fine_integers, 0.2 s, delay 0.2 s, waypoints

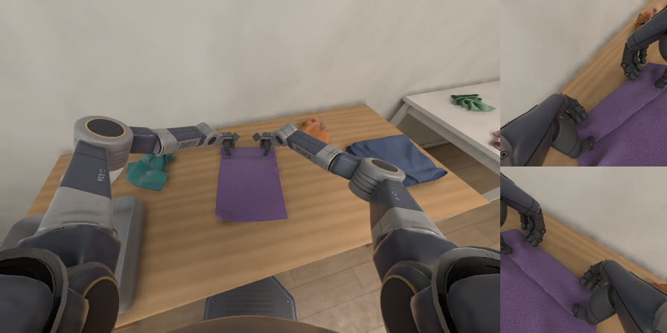R 689 -71 821, 2 14 -99, 99 16 4, 36, tips 15 21 124, 21 72 125, 4 72 125, -13 73 121, -28 75 109. L 690 96 822, 2 -15 -99, -98 17 -5, 35, tips 15 -22 124, 21 -71 125, 4 -72 125, -13 -73 122, -28 -75 109. Base. Head 0 52. Camera 110 0 1425, 62 0 -79, 0 -100 0
68922,-7081,82139,-19815,-23268,-1843,3573,1526,2116,12433,2110,7183,12496,401,7195,12505,-1271,7323,12148,-2801,7475,10941,69043,9616,82178,19609,-23444,1956,3518,1518,-2163,12434,2088,-7144,12526,402,-7218,12520,-1265,-7277,12162,-2785,-7511,10930,0,0,0,-16,9021

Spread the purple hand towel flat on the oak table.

68913,-7089,81814,-19829,-23268,-1852,3569,1540,2086,12439,2111,7166,12515,398,7094,12447,-1274,7332,12146,-2795,7458,10941,68968,9633,81805,19611,-23432,1968,3569,1519,-2131,12438,2092,-7202,12585,399,-7229,12581,-1268,-7247,12161,-2783,-7494,10930,-13,0,3,5,9022
